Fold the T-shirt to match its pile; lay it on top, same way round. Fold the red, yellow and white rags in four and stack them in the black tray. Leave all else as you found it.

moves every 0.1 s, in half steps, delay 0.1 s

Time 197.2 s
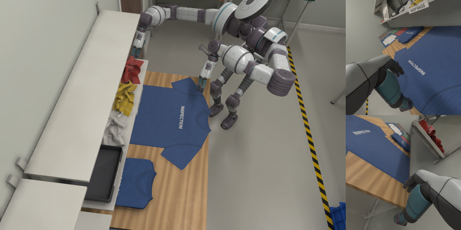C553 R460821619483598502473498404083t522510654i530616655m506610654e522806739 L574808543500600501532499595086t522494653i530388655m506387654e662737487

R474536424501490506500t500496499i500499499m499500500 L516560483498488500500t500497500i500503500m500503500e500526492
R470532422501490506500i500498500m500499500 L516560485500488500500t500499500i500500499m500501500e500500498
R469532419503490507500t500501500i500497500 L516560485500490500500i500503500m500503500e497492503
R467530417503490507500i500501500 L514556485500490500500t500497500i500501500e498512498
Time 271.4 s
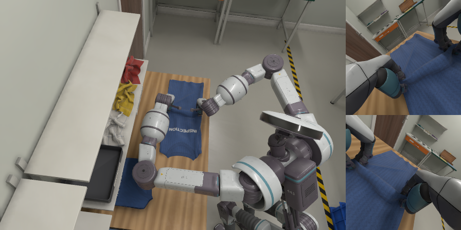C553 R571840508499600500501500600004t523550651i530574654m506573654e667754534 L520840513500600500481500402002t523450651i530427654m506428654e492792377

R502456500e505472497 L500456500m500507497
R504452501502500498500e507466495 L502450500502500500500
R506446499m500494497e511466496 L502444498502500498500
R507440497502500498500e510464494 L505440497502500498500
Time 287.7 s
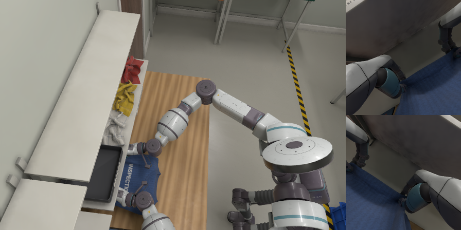C553 R439825416431572501428431501001t525551651i530574654m506570653e571778500 L434825365432572513571569487001t521450651i530428654m505428654e550793255

R491504502 L492504500499500494500
Rt499518493
hold
L500500500
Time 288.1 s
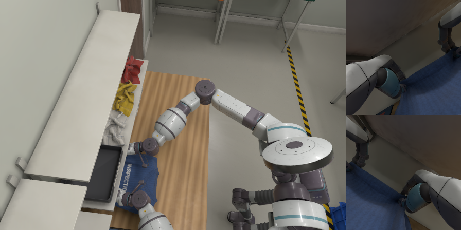C553 R437826416434575500425434501001t525551651i530574654m506570653e570777499 L432826365436576512574565486001t521450651i530428654m505428654e548792257

hold
Rm500495498
R500500502
R498502502 L498500502
R498502502m501495498
hold
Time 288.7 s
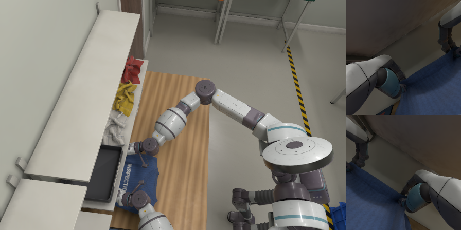C553 R437826417434575500425434501001t525551651i530574654m505570653e570777499 L432826365436576512574565486001t521450651i530428654m505428654e548792257

hold
hold
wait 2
R508496500501500504500 L508496500501500504500
R516490500502500509500 L517490498502500511500
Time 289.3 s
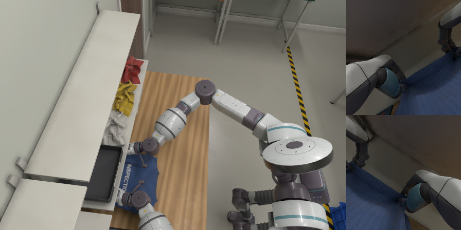C553 R437826417434575501425434501001t525551651i530574654m506570653e570777500 L432826365435575512574566486001t521450651i530428654m505428654e549792256

R527484498501500515500 L528484496503500515500
R536478496500500518500 L536480496504500517500
R544474494500500520500i499483494e522516521 L544476496503500521500e520520474
R548470494501500523500e524512522 L548470494505500522500e520516474
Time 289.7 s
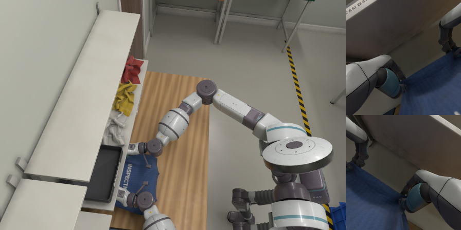C553 R443822416426567501433426501001t525551651i530574654m506570653e574781504 L438822364427567514566574488001t521450651i530428654m505428654e552797252

R550468495501500521500e524512522 L551468493506500520500e522516474
R550468495500500518500e522510519 L550468495504500519500e519514478
R550466495500500516500t499518493e520506519 L550470495502500517500e517506479
R551468493501500515500e520504519 L548468494503500513500
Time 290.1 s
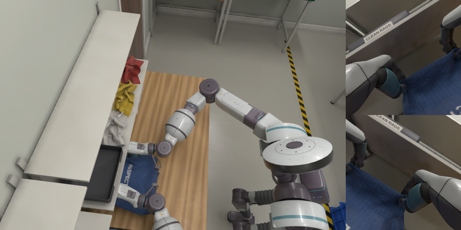C553 R454814415417556501444417501001t525551651i529574655m506570653e579783508 L449814363418555516554583490001t521450651i530428654m505428654e557799246

R550466495501500513500e519500517 L548466494502500511500
R551468493500500510500e519498517 L550466495502500511500
R548466494500500508500e519494517 L550464495502500509500
R546464494e517488516 L546464494
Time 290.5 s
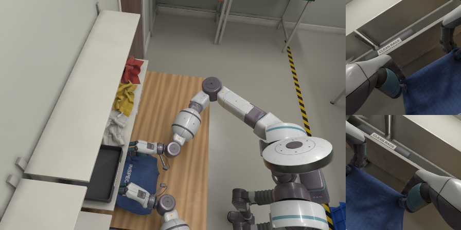C553 R465806414412548501452412501001t525551651i529575655m506570654e583782512 L460806362414548517547588491001t521449651i530428654m505428654e560798242

R544460494500500502500e515480516 L544460496500500502500
R544456496 L544458496
R542454495 L542454495
R542454495 L542454495
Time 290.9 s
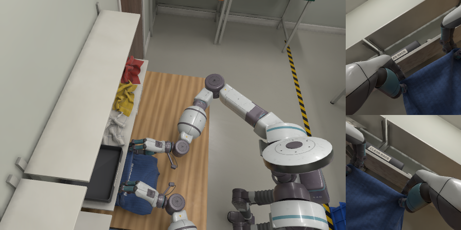C553 R474798413412547501453412501001t525552651i529575655m506570654e587778516 L469797361413547517546588491001t521449651i530428654m505428654e563795238

R538452496e514476511 L540452497
R536452496500500498500e512468511 L536452496500500498500
R534448495499500494500e512464511 L534448495499500494500
R531446497501500488500e512460509 L531446497497500487500
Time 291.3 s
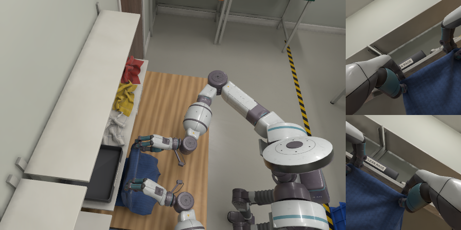C553 R482788412412547501453412501001t525552651i529575655m506570654e589774517 L477788361413547517546588491001t521449651i530428654m505428654e564791236

R529440498500500484500e511450505 L529440498496500483500
R527440498500500480500e511444505 L527440498496500481500
R523440497501500478500e509446504 L523440497497500479500
R517440496499500479500e508444500 L517438498497500479500e490444506
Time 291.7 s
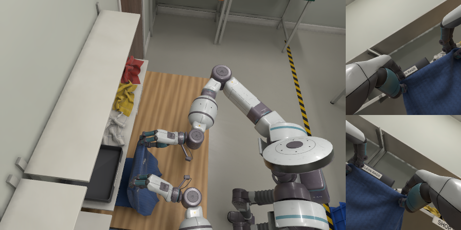C553 R488777412418557501443418500001t525551652i529574655m506570654e592764519 L483776360419557516556582489001t521450651i530428654m505428654e563781235

R513440497499500479500 L513440499494500480500e492440506
R510432500500500482500 L511432498496500483500e494440509
R510438500500500482500 L510438500496500483500e492448510
R506436499500500484500 L506436499498500483500e493446513
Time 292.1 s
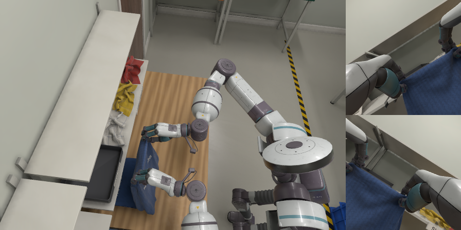C553 R492764411427569501431427501001t525551652i529574655m506570653e593752519 L486764360429569514567573487001t521450651i530428654m505428654e561770236

R502442498500500484500 L504442499497500485500
R500448500501500488500t499519492m500494497 L502448498497500487500
R500462500500500490500 L500462500498500489500
R500472500499500494500 L500472502499500494500
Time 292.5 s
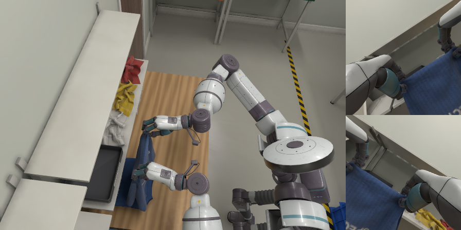C553 R493752411436577501423436501001t525551652i529574655m506570653e594743517 L488752359437577512575564485001t521450651i530428654m505428654e560760239

R500486500 L500486500
R500496500500500498500
hold
hold
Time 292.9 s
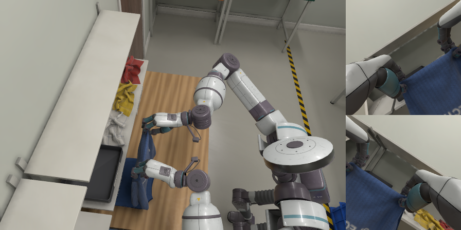C553 R493748411438579500421438501001t525551652i529574655m506570653e594741516 L488748360439578512577562485001t521450651i530428654m505428654e559758240

hold
hold
L500498500500500498500
hold
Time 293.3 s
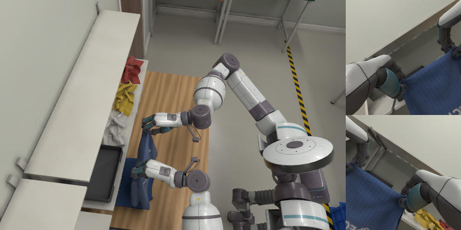C553 R493748411439579500421439501001t525551652i529574655m506570653e594740516 L488748359439578512577562485001t521450651i530428654m505428654e559758240

R500500502 L498500500
R498500502 L496500499 B499500500
R496500501 L494500501 B497500500
R494500501 L494500501 B496500500
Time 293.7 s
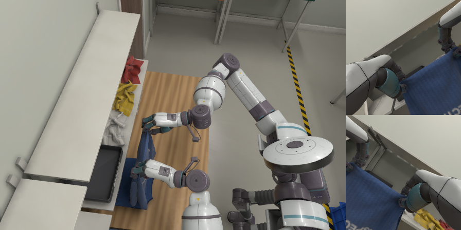C553 R493748411439579501421439501001t525551652i529574655m506570653e594741516 L488748359440579512577562485001t521450651i530428654m505428654e559758240

R494498501 L494498501 B496500500
R490498500 L492498500 B495500500
R487500501 L487500501 B494500500
R487500503 L485500501 B492500500
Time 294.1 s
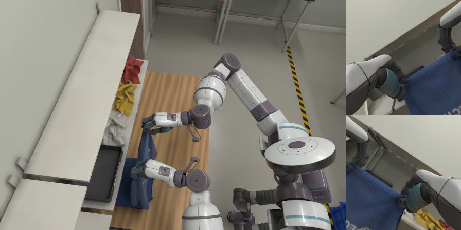C553 R493748411439579500421439501001t525551652i529574655m506570653e595741515 L488748359440579512578561485001t521450651i530428654m505428654e561758240

R485498503 L485500503 B491500500
R485498503 L485498503 B491500500
R483498502 L483498502e497496505 B490500500
R479500503e495496495 L479500501e495494503 B489500500
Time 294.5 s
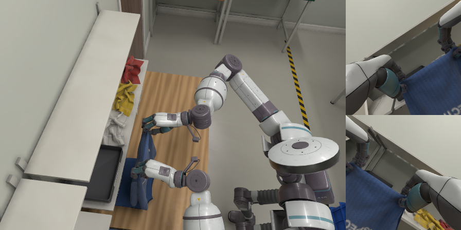C553 R493748411439579501421439501001t525551652i529574655m506570653e598742514 L488748359440579512577561485001t521450651i530428654m505428654e564758241

R477500503e495496495 L479500501 B489500500
R479496503e493500494 L479496503500500502500 B488500500
R477500503e493500494 L477498503 B487500500
R475500503 L473500502 B486500500
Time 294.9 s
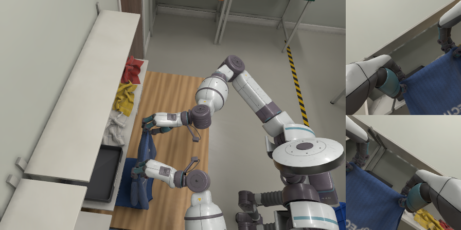C553 R493748411439579501421439501001t525551652i529574655m506570653e602741512 L488748360440579512577562485001t521450651i530428654m505428654e568758242

R473498502 L473498502 B486500500
R472498504 L473498502 B485500500
R470500504 L472500504 B485500500
R470500504 L470500504e493496511 B484500500
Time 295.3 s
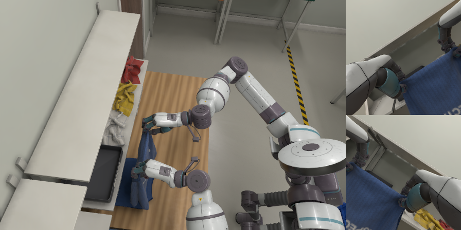C553 R493748411439579501421439501001t525551652i529574655m506570653e605742510 L488748359440579512577562485001t521450651i530428654m505428654e572759243

R470498504 L469500503 B484500500
R470498506 L470498504 B484500500
R469500503e490500492 L470500504 B483500500
R466500505e488498489 L467500503 B483500500
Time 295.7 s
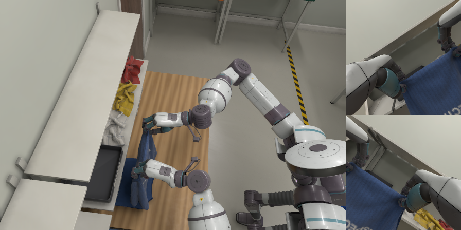C553 R493748411439579500421439501001t525551652i529574655m506570653e610742507 L488748359440579512577562485001t521450651i530428654m505428654e578759245

R468498505e490500492 L468500505 B483500500
R468500505e488500489 L469498503 B483500500
R467502503 L467500503 B482500500
R469500503 L467498503 B482500500
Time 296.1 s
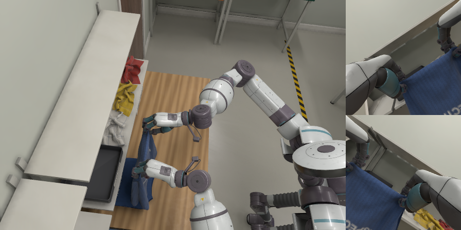C553 R494749411439579501421439501001t525551652i529574655m506570653e615742504 L489748359440579512577561485001t521450651i530428654m505428654e584759247

R468498505 L469498503 B483500500
R468498505 L468498505 B483500500
R466500505 L466500505e493498511 B483500500
R469500503 L469500503e493494513 B483500500
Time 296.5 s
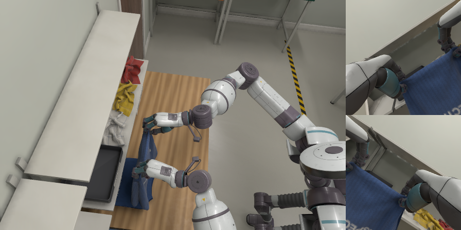C553 R494748411439579501421439501001t525551652i529574655m506570653e618743501 L489748359440579512577561485001t521450651i530428654m505428654e587759249

R470498504 L470496504 B484500501
R470500504e489496487 L470498504 B484500501
R470500504 L471500502 B484500500
R472500504 L471502502 B485500500
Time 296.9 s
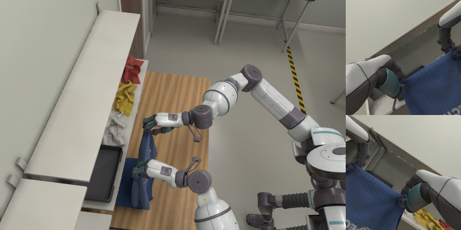C553 R494748411439579500421439501001t525551652i529574655m506570653e622743498 L489748359440579512577562485001t521450651i530428654m505428654e593759251

R472498504 L472500504 B486500500
R473500502 L474498505 B486500500
R472500504 L473498502 B486500500
R477498503 L475498503 B487500500
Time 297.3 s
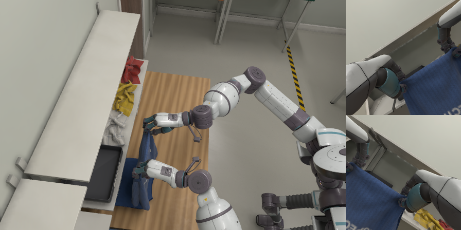C553 R494748411439579500421439501001t525551652i529574655m506570653e626743494 L489748359440579512577561485001t521450651i530428654m505428654e597759254

R479498501e492496490 L479498501e496492509 B488500500
R479500503 L479500501e496494509 B489500500
R481500504 L481500502 B489500500
R481500502 L481502502 B490500500
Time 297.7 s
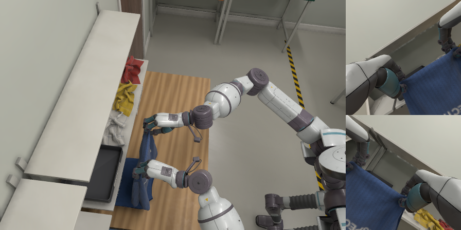C553 R494748411439579500421439500001t525551652i529574655m506570653e630743491 L489748359439579512577562485001t521450651i530428654m505428654e602758256

R483498502 L483498502 B491500500
R485498501 L485498503 B492500500
R487500503 L487500501 B493500500
R489500502 L489500502 B494500500
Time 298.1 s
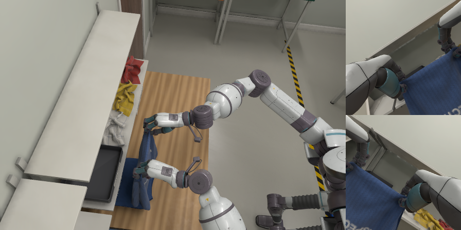C553 R495748411439579500421439500001t525551652i529574655m506570653e632743489 L490748359439579512577562485001t521450651i530428654m505428654e605759258

R489500502 L489500502 B495500500
R492500500 L492500500 B496500500
R494500501 L494500499 B497500500
R496500499 L496500499 B498500500
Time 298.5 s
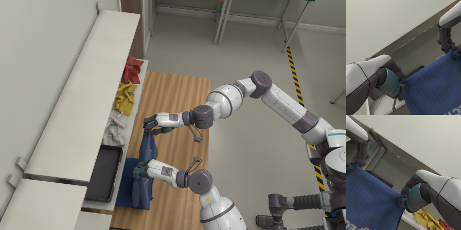C553 R495748411439579500421439501001t525551652i529574655m506570653e633744488 L490748359439579512577562485001t521450651i530428654m505428654e606759259

R498500500
hold
hold
R500500500 L500500500
hold
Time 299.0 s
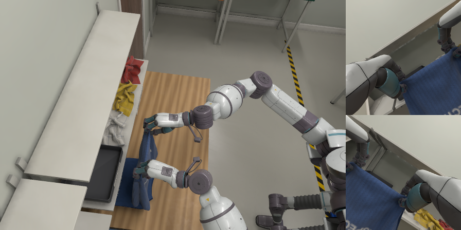C553 R495748411438579500421438501001t525551652i529574655m506570653e633744487 L490748359439579512577562485001t521450651i530428654m505428654e606759259

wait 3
R504504499 L504504499
R510512500 L510512500
R516520500 L516520500
R522524501500500502500 L521524499500500502500
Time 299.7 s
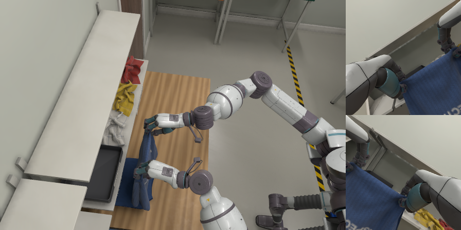C553 R496750410438579500421438501001t525551652i529574655m506570653e634745489 L491750359439579512577562485001t521450651i530428654m505428654e607760257

R529532500 L527532498
R533536499500502502500 L531538499502500502500
R536540496501502504500e516518522 L535540498e512522474
R538542496e517518524 L538544496500500502500e515518471
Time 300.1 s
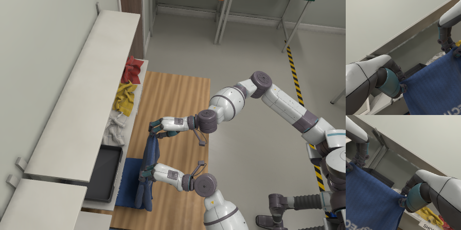C553 R502757410437578501422437501001t525551652i529574655m506570653e637750494 L497757359438577512576563486001t521450651i530428654m505428654e609766252

R540542497500500502500e517522524 L540544495500500502500
R542544495499498504500e517526524 L542546495502500502500e507516487
R542548495 L542546495501500504500e516532473
R542546495501500504500 L542544495501500504500e519534471
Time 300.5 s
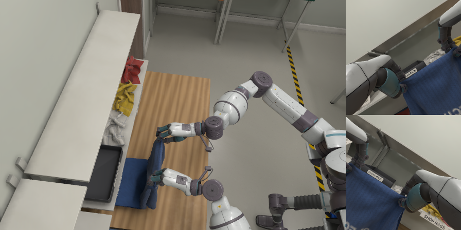C553 R511767409434575500425434501001t525551652i529574655m506570653e641755499 L506767358436576512574565486001t521450651i530428654m505428654e612771246

R544548494501500504500 L544550494501500504500
R544550494501500504500 L544550494501500504500
R544548497499500504500 L546550496501500504500
R544548496499500504500 L544548496501500504500e517528477
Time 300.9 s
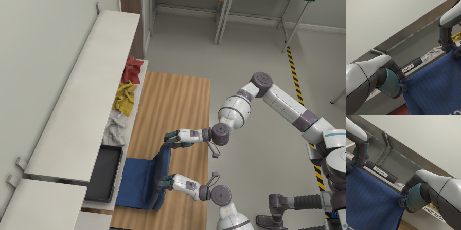C553 R520776408432573501427432501001t525551652i529574655m506570653e644760503 L515776357433573513572568487001t521450651i530428654m505428654e616777242

R544548496501500504500 L544548496501500504500e517524479
R544548494501500506500 L542548495501500504500
R542548495501500506500e515528514 L542550495501500506500
R542552497501500506500e516526512 L542550495501500506500
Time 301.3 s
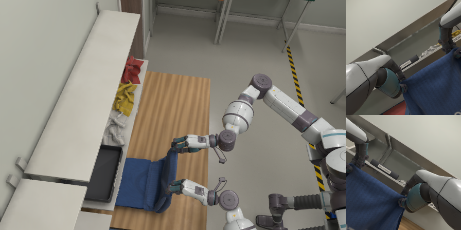C553 R531787407429570500430429501000t525551652i529574655m506570653e648770507 L525787356430570514569571487001t521450651i530428654m505428654e621786236

R542550495501500506500 L543550493501500506500
R544550496501500506500 L544550496501500506500
R544552496501500506500 L544554496501500506500
R542550495501500506500e512532509 L542552495501500506500e520532484
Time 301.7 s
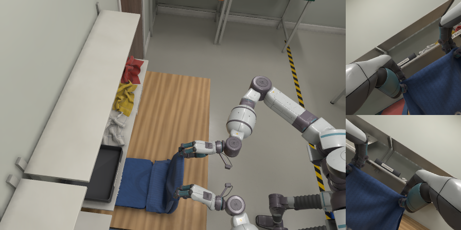C553 R540798407425566501434425500000t525551652i529574655m506570653e652777510 L535798355426566514565575488001t521450651i530428654m505428654e626794233

R540550495500502508500e511530507 L540550495501500506500e518526485
R540550495500500508500e511534505 L542548495503500507500e521534488
R542550495501500506500e513536505 L542548495502500509500e523536489
R542550497501500506500e513536505 L540550495500500508500e521532490
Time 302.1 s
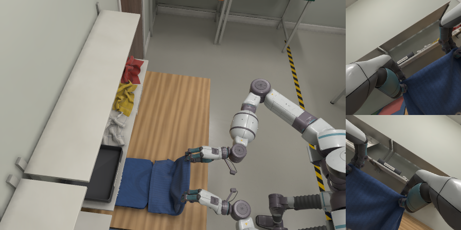C553 R549808406421562501438421500000t525551652i529574655m506570653e655784511 L544808354423562515561578489001t521450651i530428654m505428654e630801229

R540546495500500508500e512534503 L540548497501500506500e520530492
R538546496500500508500e512534501 L538546496503500507500e520532492
R538544494501500506500e510534500 L538544496503500507500e520530492
R538544496499500506500e510534500 L538544496501500506500e520530494
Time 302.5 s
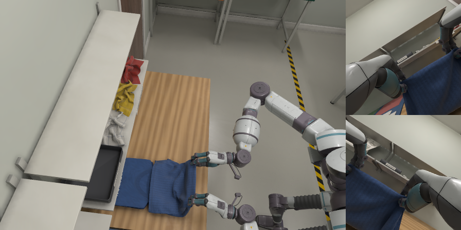C553 R558818405418557501443418500000t525551652i529574655m506570653e658792512 L553818353420557516556582489001t521450651i530428654m505428654e635807228

R536542496500500508500e510532500 L536542496500500508500e520530494
R536542496500500508500e511532498 L538544496500500508500e522530495
R538542496501500506500e511532498 L538542496503500507500e521528497
R536540496501500506500e511532498 L536540496503500507500e519528496
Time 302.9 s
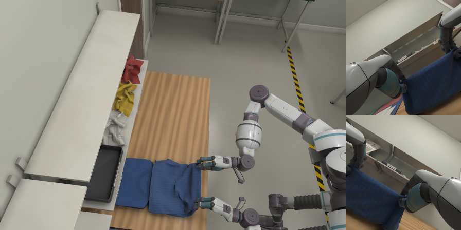C553 R566827404415553501447415500000t525551652i529574655m506570653e660799512 L561827352417553516552585490001t521450651i530428654m505428654e639813226

R533540497500500508500e509532496 L534540495501500506500e519528498
R533540497500502508500e509530496 L532538495501498506500e519526498
R531536497501502506500e507528495 L531536497501500506500e516522500
R530534496501500506500e507526495 L531534497501500506500e515522499
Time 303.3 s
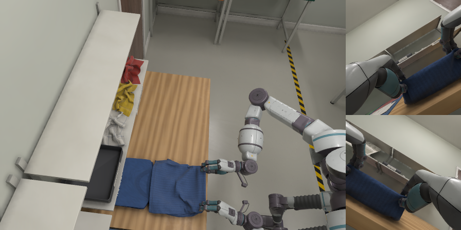C553 R573835403412548501452412501000t525551651i529574655m506570653e662805511 L568835352414549516548587491001t521450651i530428654m505428654e643819226

R528530496e509522498 L528530496501500506500e515520499
R527526498499500504500e509520498 L525528497501500504500e515518499
R525524497499500504500 L523524497501500504500e512516501
R523522497501500504500 L523522497e510514500
